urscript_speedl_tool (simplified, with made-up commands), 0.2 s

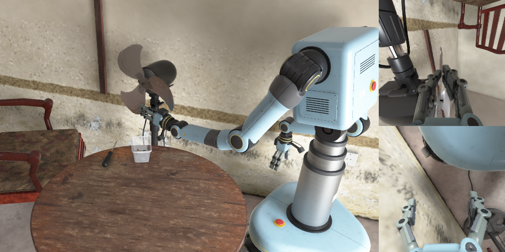R 522 1158 1611, 0 100 0, -66 0 -75, 104. L -166 857 1580, -76 -7 65, -63 -15 -76, 2. Camera 1463, 3 51 86, 100 -5 0

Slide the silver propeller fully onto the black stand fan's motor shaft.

right: speedl(in_tool([-0.001, 0.002, 0.000, 0.00, 0.00, 0.00]), a=5)
right: rq_move(0)
left: speedl(in_tool([-0.004, -0.011, 0.004, 0.00, 0.03, 0.10]), a=5)
left: rq_move(255)
